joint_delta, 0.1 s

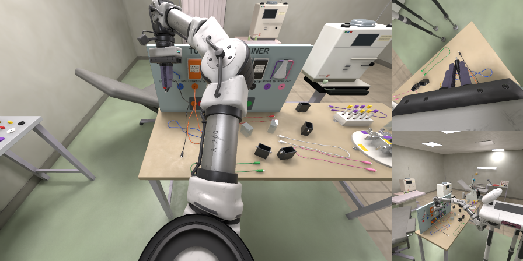R joints 18 125 -108 55 -37 115 -116, 761 111 365, -40 2 -92, 42 89 -17, 11. Torso joints 681. Base. Head 0 45. Camera 250 0 625, 71 0 -71, 0 -100 0

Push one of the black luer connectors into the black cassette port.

R503500506500496500503489 B500500500 E501500
